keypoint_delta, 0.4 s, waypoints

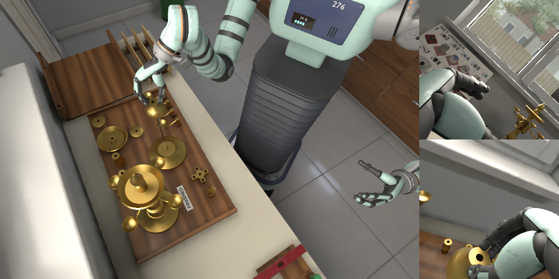R -138 512 404, 5 94 -33, -99 0 -13, 18, tips 14 23 104, 17 55 105, 4 53 105. L 395 580 215, -92 -9 37, 37 9 93, 81, tips 13 10 103, 18 -89 104, 3 -89 105. Camera 829, 2 87 49, 100 -2 0

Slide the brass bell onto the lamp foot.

R500501500485501498514501502t502516495i501488496m500497499 L500500500499500501499499501
